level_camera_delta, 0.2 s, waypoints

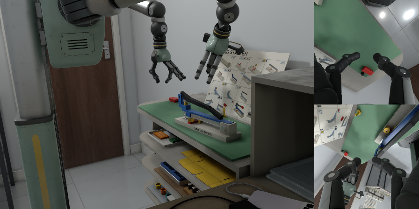R 197 182 1212, -18 86 47, -46 35 -82, 22, tips 0 -21 145, 23 103 129, 0 19 146, -23 103 129. L 7 260 1453, 0 100 0, -91 0 42, 27, tips 0 23 145, 23 -103 129, 0 -21 146, -23 -101 131. Base. Camera 1203, -2 25 97, 100 6 0

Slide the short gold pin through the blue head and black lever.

R528501537490455451501t500500500i500500500m500500500r500501500 L500500500500500500501t500500500i500500501m500499500r500498498 B500500500
